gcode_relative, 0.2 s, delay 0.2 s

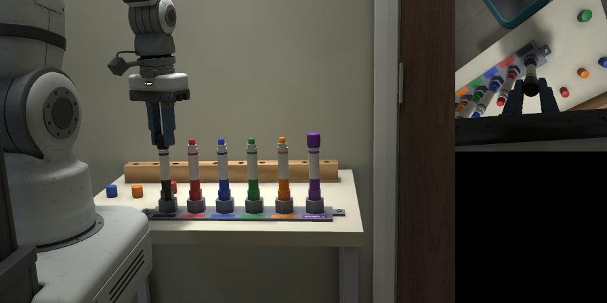R 394 -79 148, 0 0 -100, 47 88 0, 21. Base. Camera -590 -374 353, 96 17 -23, 16 -99 -5

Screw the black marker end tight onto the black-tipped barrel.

G91 G1 X-0.1 Y-0.2 Z-0.4 A0.0 B0.0 C-23.7 S15.4
